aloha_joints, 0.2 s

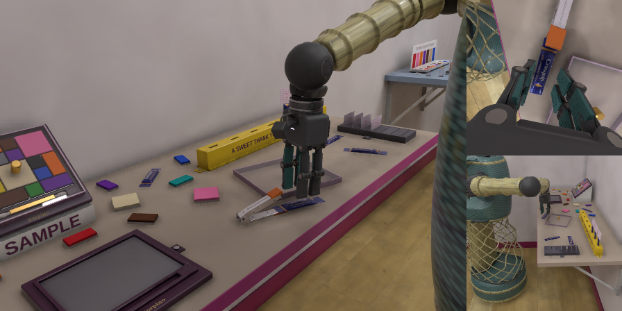R joints 101 19 76 128 -89 -72 15, 465 110 47, 1 6 -100, 100 4 1, 38. Torso joints 564. Base. Camera -159 508 388, 87 -35 -35, -40 -92 -5
[1.768, 0.334, 1.318, 2.231, -1.560, -1.254, 0.268, 0.34, 0.564, 0.000, 0.000, 0.000]

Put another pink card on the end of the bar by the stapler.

[1.789, 0.422, 1.329, 2.238, -1.525, -1.277, 0.151, 0.14, 0.564, 0.000, 0.000, 0.000]
